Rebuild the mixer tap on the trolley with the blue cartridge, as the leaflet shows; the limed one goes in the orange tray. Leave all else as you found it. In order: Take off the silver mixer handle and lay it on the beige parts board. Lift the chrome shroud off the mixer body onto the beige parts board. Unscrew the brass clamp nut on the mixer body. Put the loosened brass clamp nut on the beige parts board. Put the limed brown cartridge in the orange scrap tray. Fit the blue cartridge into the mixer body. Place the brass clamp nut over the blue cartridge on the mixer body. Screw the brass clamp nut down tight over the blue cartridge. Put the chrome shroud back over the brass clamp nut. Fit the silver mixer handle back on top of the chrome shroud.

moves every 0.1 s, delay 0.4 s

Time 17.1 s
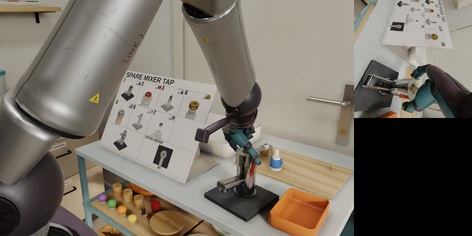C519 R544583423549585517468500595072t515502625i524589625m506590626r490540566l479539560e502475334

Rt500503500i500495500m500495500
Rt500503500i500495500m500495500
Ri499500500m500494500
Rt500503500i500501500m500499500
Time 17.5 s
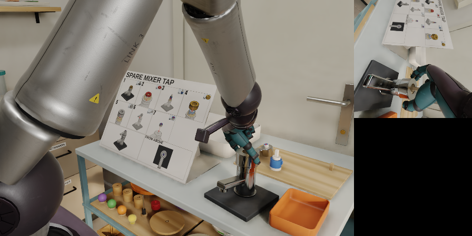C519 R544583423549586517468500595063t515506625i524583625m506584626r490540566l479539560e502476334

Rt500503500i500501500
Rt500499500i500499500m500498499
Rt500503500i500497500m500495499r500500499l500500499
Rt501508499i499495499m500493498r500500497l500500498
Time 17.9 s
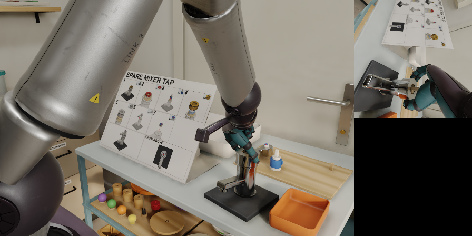C519 R544583423549586517468500595055t515509625i524580625m506578626r490540566l479539560e502476334

Rt501510499i499494499m500493498l501500497
Rt501511499i500494499m500492498r500500497
Ri500494500r500500497l501501497
Rr500500497
Rr500500497l500500498
Rt500510499r500500497l500500498
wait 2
R500490499t501515499i499492499m499490498r500501498l500501499
R499480499t501517499i499491499m499489498
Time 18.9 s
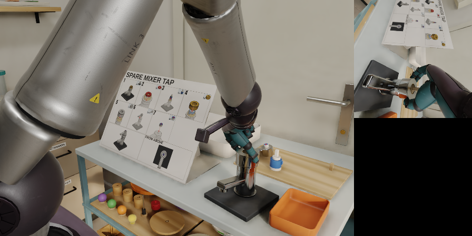C519 R544583423549586517468500595052t515511624i524579625m507578625r490540560l479539554e502476334

R499470499l500501499
R499468499t500517498r499501499l500501499
R501467500
R506469503500501500500t500518498r500502499l500501499
R519481513500502500500
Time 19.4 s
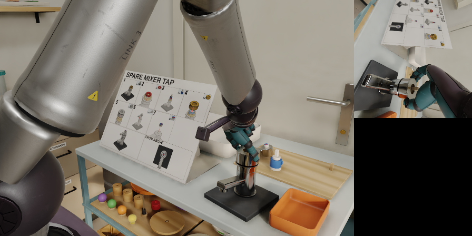C519 R544581423549586517468500595051t515511625i524578625m506577625r490541557l479540552e499474335

R533497523500503500500
R544513530500504500500
R549522533500505500500
R551525534500505500500e533534541
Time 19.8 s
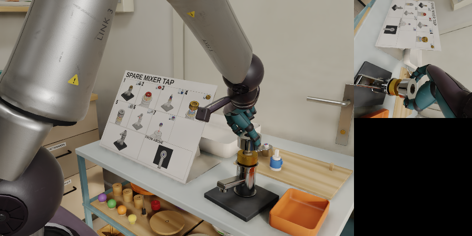C519 R545571424549585517468500595051t515511625i524578625m506577626r490542556l478542551e488469337

R551526535500505499500
R550526535500505499500
R550526535500505499500
R550526535501505499500
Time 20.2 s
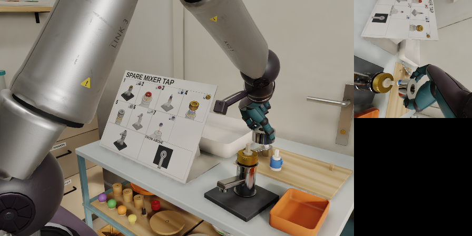C519 R557572432549586515472500596051t515511625i524578625m506577626r490543556l478542551e495474346

R551526535501505499500
R551526534501505500500
R550527533501505499500
R543530529500505499500
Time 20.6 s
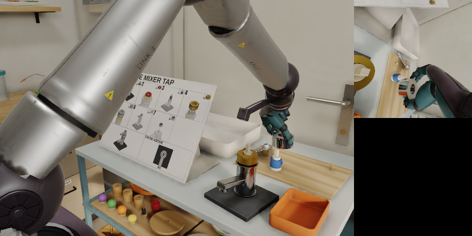C519 R574581444550586511477501597051t515511625i524578625m506577626r490543556l478542551e505487361

R534533523
R520534515501502499500
R510532507
R503522501
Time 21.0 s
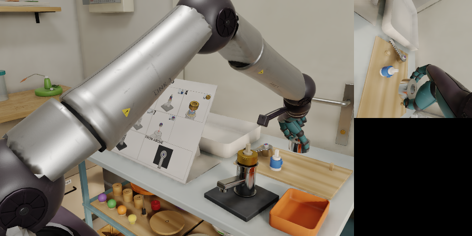C519 R591590456550586508483500599051t515511625i524578625m506577626r490543556l478542551e512506374

R501512499
Rt499518498m501490498
hold
hold
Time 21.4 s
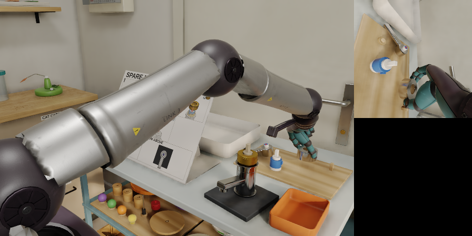C519 R600601463551586507486500599051t515511625i524578625m506577626r490543556l478542551e516524380

hold
R500504499501500501500
R500508499501500502500t501513499i499494499m500492498
R500508498501500503500t500504500i500498500m500497500
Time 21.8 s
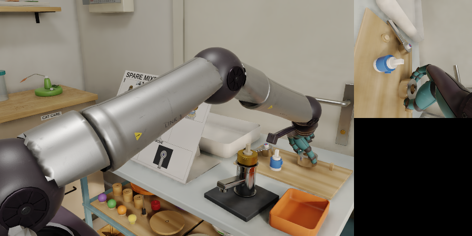C519 R600604463551585507486500599051t514511625i524578625m507577626r490543556l478542551e517526380

Rt500499500i500501500m500501500
Rt500497500i500504500m500503500
Rt500496500i500505500m500505500
Rt501486499i500516500m500518499r500500503l500498504
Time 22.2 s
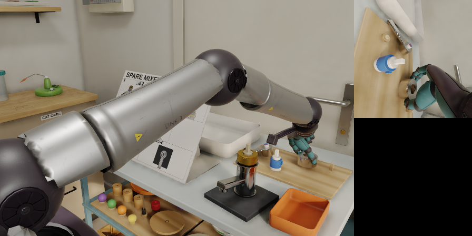C519 R600606463551586508486499599051t513511624i524577625m507577626r490543556l478542551e518527380

Rt501490500i500513500m500515499r500499504l500499503
Rt501495500r500498507l501498506
Rt501501500m499502500r500499504l500500503
Rr499501503l500500503
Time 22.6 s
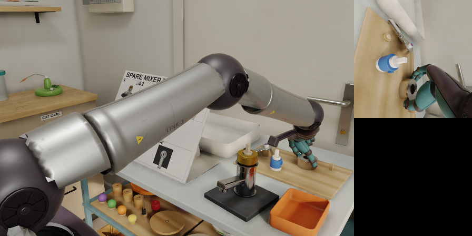C519 R600607462549587508486498599058t513507625i524581625m507580626r490543556l478542551e518528379

Rr500500502l500500502
Rr500500502
hold
Rr500499501l501500501
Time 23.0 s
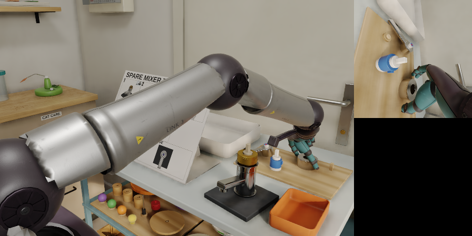C519 R600607462549587508486498599081t515498624i524594625m507595625r490541562l478540556e518529379

Rr500499501
Rr500499501l500499501
hold
R499492499
R500479499
R500467499e493484501
R499459499e491480502
R498455499500501500500l501500500
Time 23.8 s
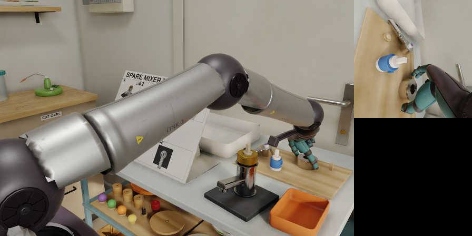C519 R600607462549587508486498599080t515499624i524594625m506595625r490540566l478539560e518528379

R497453498501502500500
R493452495502508501500m500499500
R486453491504517502500
R477460485506528504500t500501500i500499500
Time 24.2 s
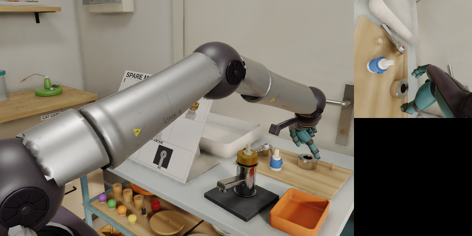C519 R600597462549587508486498599080t515499624i524594625m506595625r490540566l478539560e517524379

R468472479509539505500m500499500
R462483474511546506500t500504501m500499500
R461489472512549506500t500501500m500499500e411481542
R463490471512549506500t500502500i500499500e403505552
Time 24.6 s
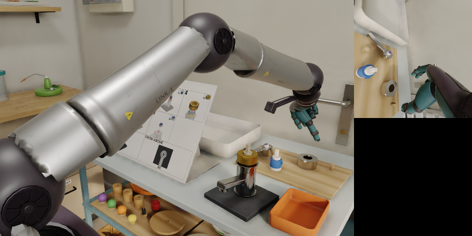C519 R598582461549587505498495600080t515499624i524594625m506594625r490540566l479539560e511512379

R464489472512550505500t500506500i500497500m500497500r500500499l500500499e401527555
R463487472512550505500t500501500i500499500m500499500r500500501l500501500e405545552
R461486472512552505500t500499500m500499500r500500501l500500501e414556544
R460485472512553505500t500498500i500499500m500499500l500500501e428559533
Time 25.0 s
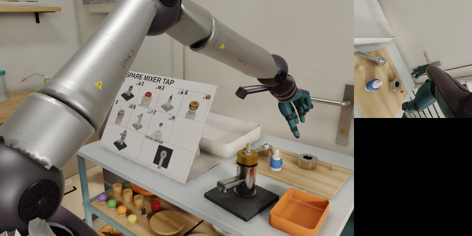C519 R585577452541591493547486587076t515502625i524593625m506593625r490540566l479539560e490497386

R459487472512553505500i500499500e445554523
R459489470512553506500t500501500e460545515
R459491469512553506500t500506500i500498500m500497500r500500498l500500499
R459492468511553507500t500501500i500499500m500499500r500500499
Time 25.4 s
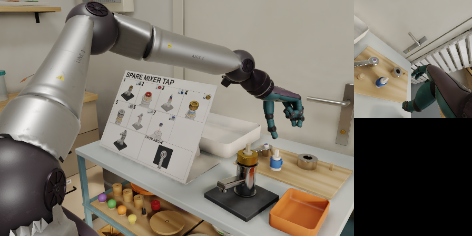C519 R573574443527595487587482545073t515503625i524591625m506592625r490540566l479539560e459506402

R459493469511553507500
R462496471510549507500r500500501
R469503476508539506500e499509502
R478508482505528504500
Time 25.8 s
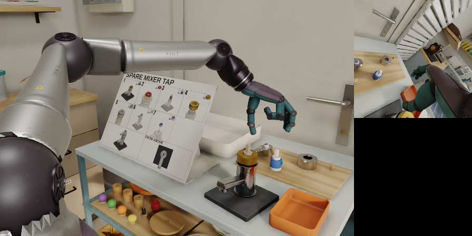C519 R559571433512599490598486486068t515506625i524590625m506589625r490540565l479539560e443521407

R487509490503516503500
R494505495
hold
hold
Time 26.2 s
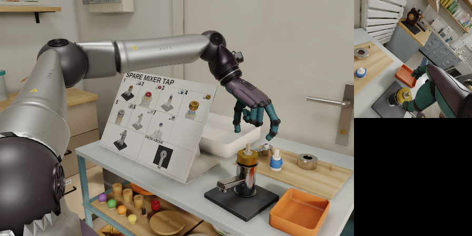C519 R547570425502600499578498438070t515504625i524589625m506590625r490540566l479539559e440524408

hold
R500509498
R500518498
R500524498
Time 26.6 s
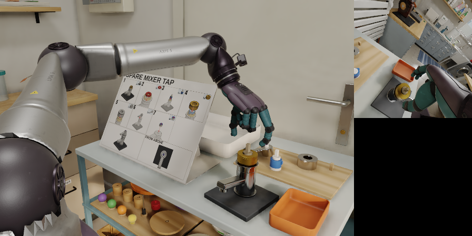C519 R545572423500600500572500430070t515504625i524589625m506590625r490540566l479539559e440526408

R501525498
R500523498
R500520498
R500514498
R500507499
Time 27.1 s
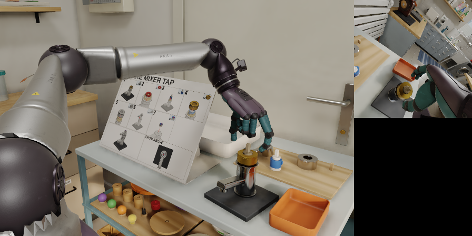C519 R545576423500600500572500430070t515504625i524589625m506590625r490540566l479539559e440528409

hold
Rt500505500i500494500m500494500
Rt500511500i500488500m500488500
Rt500511500i500488500m500488500
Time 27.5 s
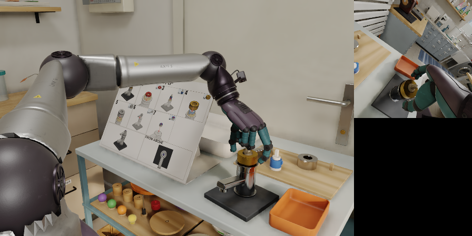C519 R545584423500600500572500430070t515504625i524589625m506590625r490540566l479539559e440531409

Rt500510500i500488500m500488500
Rt500509500i500495500m500495500
Rt500498500i500499500m500499500
Rt500505499i499497499m500497498r500500499
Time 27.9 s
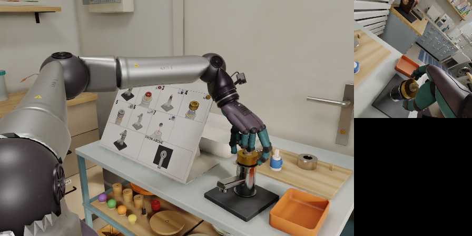C519 R545584423500600500572500430059t515509625i524583625m506584626r490540566l479539559e440531409

Rt501512498i499494499m500493498r500500497l501500497
Rt501517497i499492499m500492498
Ri499492499m500492498r500500497
Rt501517497i499489499m500489498r500500497l501500498
Ri499489498l500500498
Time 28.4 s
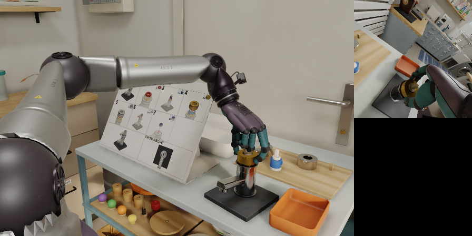C519 R545584423500600500572500430046t515515625i524576626m506576626r490540566l479539559e440531409

Rr500500497l500500498
Rm500490497r500500497l500500498
hold
Rt501518497r500501498l500501498
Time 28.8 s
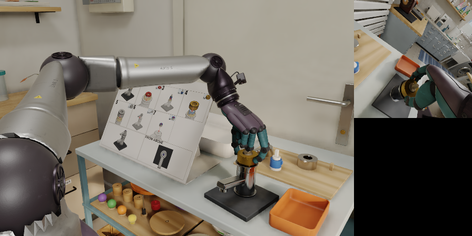C519 R545584423500600500572500430043t515517624i524575626m506575625r490540562l479539556e440531409

hold
R500499499500490500500e494498499
R500499499500472500500r499501499l500501499
R500499499500454501500
R500499499501442500500e481447480
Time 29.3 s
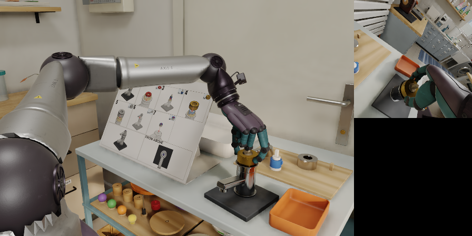C519 R545584423500600500572500430043t515516624i524574625m506574626r491540558l479540552e440531409

R499499499501438500500r500501499l500501499
R499499499501440499500
R499500498500444499500
R499500498500447499500
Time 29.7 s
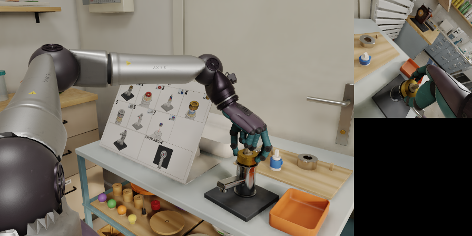C519 R545584423499600500590501457043t515516625i524574625m506574625r490541557l478541551e435527408

R498500498500449499500e576419433
R498500498501450500500
R498499498501449500500t498518496m500492498r500501499e577457437
R498498499501446500500
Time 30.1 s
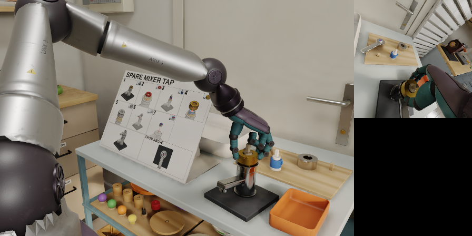C519 R545584423499600500597501523043t516516625i524574625m506574625r490542556l478542551e439500397

R499498499502443499500
R499498499502437500500e553506481
R500499498502432501500
R500499498501428501500
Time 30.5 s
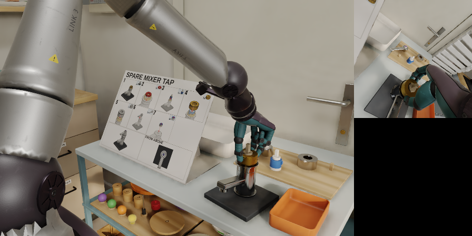C519 R545584423499600499569502572043t516517624i524575625m506575625r490542556l478542551e464477376

R500499497501427501500e550532509
R500499497501427501500t501518497
R500499497501427501500
R501499497500431502500e536544518
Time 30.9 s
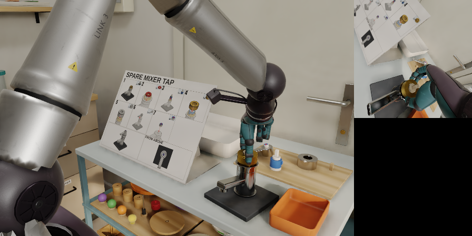C519 R545584423500600499505501600043t514516624i524574625m506574625r490543555l478542550e482477368

R501499497500438502500
R501499497499458501500
R501499497500477501500
hold
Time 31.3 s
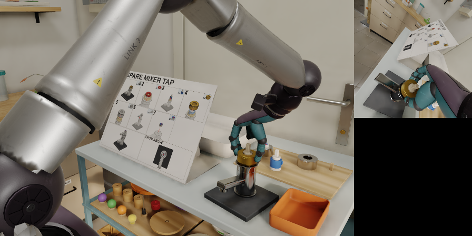C519 R545584424501600500430501571043t515516624i524574625m506574625r490543555l478542550e497488371

hold
hold
hold
R501499497499501500500t500509499i499495499m500495499
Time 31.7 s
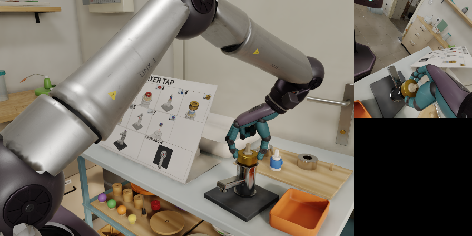C519 R545584423500600500405500532043t515516624i524574625m506574625r490543555l478542550e503498375

R501499498499504500500t499500500i500499500m500499500
R501499498499516500500t500498500i500502500m500502500
R500499498500530500500t500496500i500504500m500504500
R500499498500547500500t501492500i500509500m500508500r500499502l500499501e481471487
R500499498500559500500t501495500i499508499m501508499r500498506l501498505
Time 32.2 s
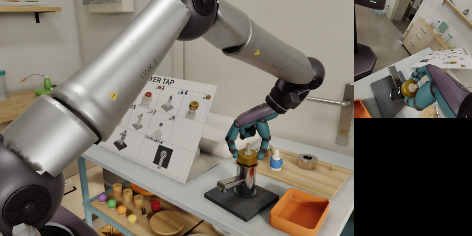C519 R545584423500600500405500532044t515516624i524575625m505575626r490543555l478542550e504498376

R499499499500567499500i499505500m501504500r500499504l500499504
R499499499500571499500i499501500r500499503l501498504e458462486
R499499498500572499500i500499500r500499505l500499504
R499499498500572500500i500499500l501499504
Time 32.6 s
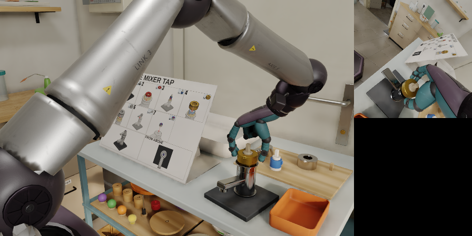C519 R545584423500600500423500563056t515510624i524582626m506582626r490542557l478541551e501493373

R499499498500570500500r500500504e451478498
R499499498500567499500l500500502
R499500498500561499500
R499500499500555499500e440509536
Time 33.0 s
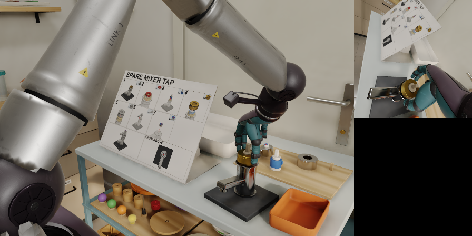C519 R545584423500600499492500600060t515509624i524584625m506584626r490540563l479539557e489481368

R500499500500551499500
R500498501499550498500
R500497501499550498500
R500495502499551497500
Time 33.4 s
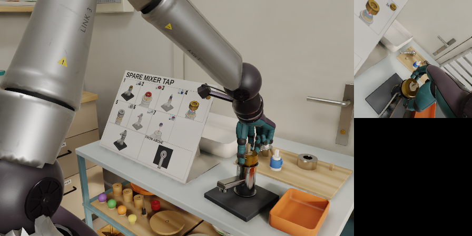C519 R545584423498600500562501578060t515509624i524584625m507584626r490540566l478539560e473475369

R500494502499554498500e436601558
R499496502499558498500
R499497501498563499500
R499499500498568499500
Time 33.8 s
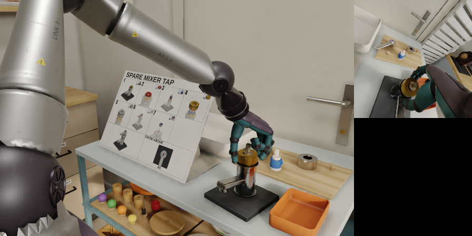C519 R545585422498600500595502532060t515509624i524584625m507584626r490540566l478539560e450487388

R499500498498571499500e534559522
R499500497498572499500
R499500497498567500500
R499500497498558501500t500502500i500499500m500498499e561516505
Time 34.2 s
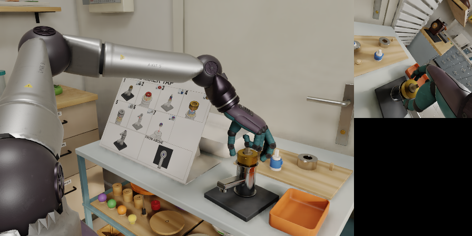C519 R545584423499600502594502467060t515509624i524584625m507584626r490540566l478539560e434518404

R499500497498542501500t500513500i500488500m500488499
R499500498498525501500m500488500
Rt500511500i500488500m500489500
Rt501503500i500502500m500501500
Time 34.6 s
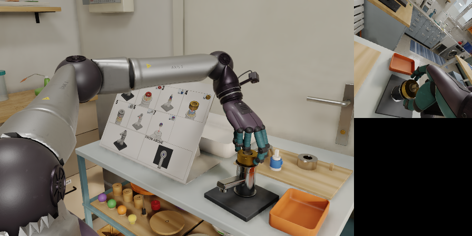C519 R545584423501600502543501410060t515509624i524584625m507584626r490540566l478539560e447533411

R499500498500491501500t501510498i499500499m499498498r500500498l501500498
R499500499500477501500t502517497i499496499m499495498r500500497
R499500498500460501500i499494499m500494498l501501497e456496499
R499499498500444500500t500518497i499491499m500491498r500500497l501500497
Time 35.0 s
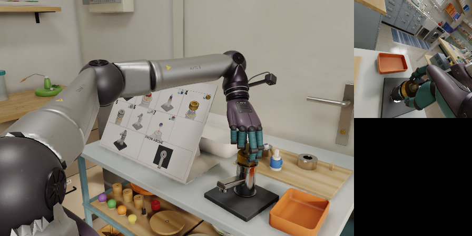C519 R545584423501600500515500401044t515515625i524575626m507576626r490540566l478539560e458535411

R500499498500434500500r500500497l501500497e439481491
R500499498500429500500t499517497m500491498l500500498
R500499498500429499500r500500497l500500498
R499499498500432499500e481432473
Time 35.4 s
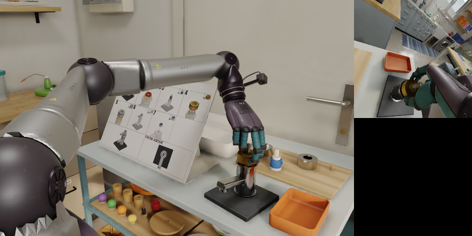C519 R545584423499600500542501409044t517517624i523576625m506576625r490540563l479539557e452534411

R499499498500436498500t499518497i500492499r499501497l500501498
R500500497500441498500
R500500497500445499500
R500500497500448499500r500501499l500501499e571413436
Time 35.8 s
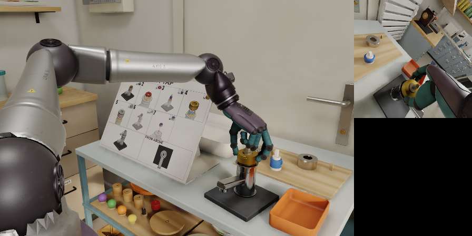C519 R545584423498600501594502465043t516517624i523575625m506576625r491540559l479539554e435524407

R499500497501449499500
R499499498501449499500e579449432
R499498498501446499500t498518497r500501499l500501499
R500498498501440499500e564489459
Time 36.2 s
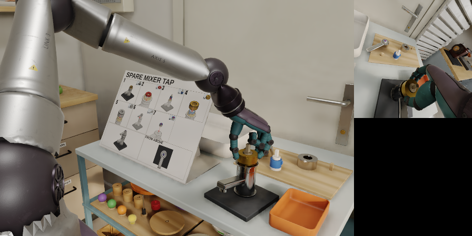C519 R545584423498600499595502531043t516517624i524575625m506575625r490541557l479540552e442496394

R500498499502434499500
R501498498502430500500
R501498498502428501500e553523501
R501498498502427501500
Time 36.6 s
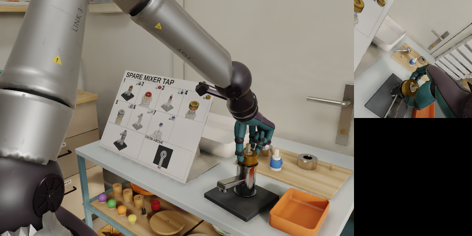C519 R545584423499600498562502579043t516518624i524576625m506576625r490542556l478542551e467476373

R501499498502426501500
R501499498501426501500e543542516
R501499498501431501500
R501499498500440501500
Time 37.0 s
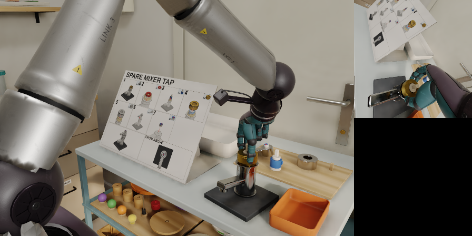C519 R545584423500600499488501599043t515517625i524575625m506576625r490542556l478542551e485478367

R501498498500454501500
R501499498500472501500
hold
hold
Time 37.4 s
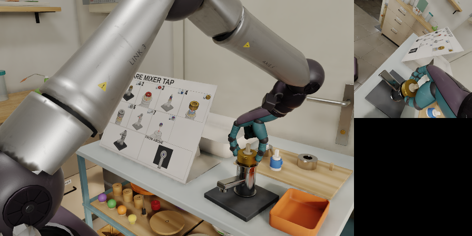C519 R545584423501600500420501560043t515517625i524575625m506576625r490542556l478542551e499490372

hold
hold
R500499499500501500500t500510498i499495499m500495499
R500499499500504500500t500501500i500499500m500499500
